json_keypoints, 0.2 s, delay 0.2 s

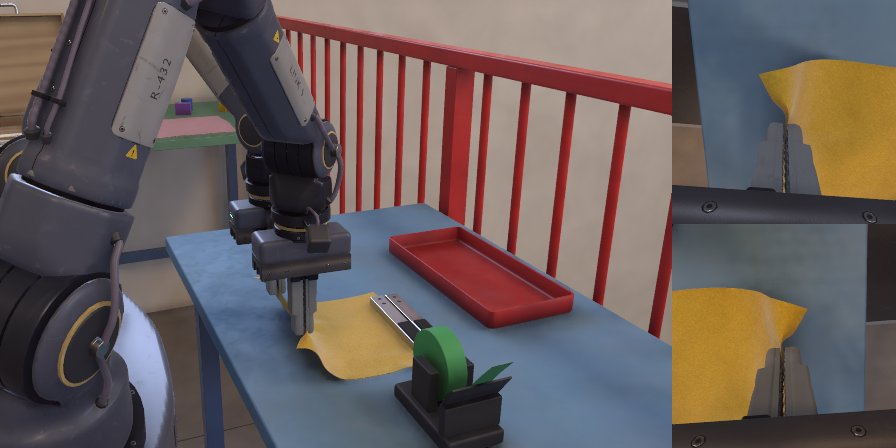R 345 4 63, 0 0 -100, -100 0 0, 2. L 343 121 66, 0 0 -100, 100 0 0, 2. Base. Camera 117 -747 474, 32 89 -34, 94 -34 0
{"right": {"points": [345.4, 3.3, 183.3, 356.2, 3.8, 63.3, 334.3, 3.7, 63.3]}, "left": {"points": [342.8, 121.6, 185.6, 354.2, 121.1, 65.7, 332.4, 121.0, 65.6]}, "base": [0.0, 0.0, 0.000]}

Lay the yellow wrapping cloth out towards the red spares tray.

{"right": {"points": [425.5, 3.3, 236.9, 435.4, 3.5, 116.9, 415.4, 3.5, 116.9]}, "left": {"points": [425.0, 121.8, 238.6, 435.7, 121.4, 118.7, 415.4, 121.3, 118.6]}, "base": [0.1, 0.0, 0.000]}
